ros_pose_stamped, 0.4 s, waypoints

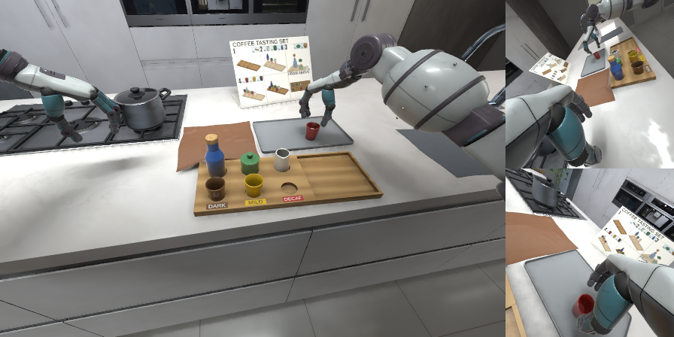R 889 -225 1019, -2 1 -100, 81 59 -1, 64, tips 22 16 153, 30 100 155, 6 100 155. L 698 424 1079, 0 0 -100, -58 82 0, 64, tips 22 -16 153, 30 -101 154, 6 -100 154. Base. Head 0 42. Camera 231 0 1361, 74 0 -67, 0 -100 0
right_pose: {position: {x: 0.8892, y: -0.2249, z: 1.0195}, orientation: {x: -0.453, y: -0.891, z: 0.001, w: 0.009}}
right_gripper: {position: 0.0636}
right_thumb: {thumb_x: 0.0218, thumb_y: 0.0158, thumb_z: 0.1533}
right_index: {index_x: 0.0298, index_y: 0.0997, index_z: 0.1545}
right_middle: {middle_x: 0.0060, middle_y: 0.0997, middle_z: 0.1546}
left_pose: {position: {x: 0.6978, y: 0.4239, z: 1.0792}, orientation: {x: -0.303, y: 0.953, z: 0.001, w: 0.002}}
left_gripper: {position: 0.0644}
left_thumb: {thumb_x: 0.0216, thumb_y: -0.0157, thumb_z: 0.1530}
left_index: {index_x: 0.0298, index_y: -0.1007, index_z: 0.1543}
left_middle: {middle_x: 0.0062, middle_y: -0.1001, middle_z: 0.1542}
base: {forward: 0.0000, left: 0.0000, turn_left: 0.000}
head: {pan: -0.002, tilt: 0.732}

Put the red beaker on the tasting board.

right_pose: {position: {x: 0.8954, y: -0.2290, z: 1.0094}, orientation: {x: -0.457, y: -0.889, z: 0.003, w: 0.002}}
right_thumb: {thumb_x: 0.0218, thumb_y: 0.0155, thumb_z: 0.1533}
right_index: {index_x: 0.0303, index_y: 0.0998, index_z: 0.1545}
right_middle: {middle_x: 0.0060, middle_y: 0.0998, middle_z: 0.1546}
left_pose: {position: {x: 0.6974, y: 0.4241, z: 1.0793}, orientation: {x: -0.303, y: 0.953, z: 0.001, w: 0.001}}
left_gripper: {position: 0.0639}
left_thumb: {thumb_x: 0.0218, thumb_y: -0.0155, thumb_z: 0.1530}
left_index: {index_x: 0.0298, index_y: -0.1009, index_z: 0.1543}
left_middle: {middle_x: 0.0062, middle_y: -0.1000, middle_z: 0.1541}
base: {forward: 0.0000, left: -0.0001, turn_left: 0.000}
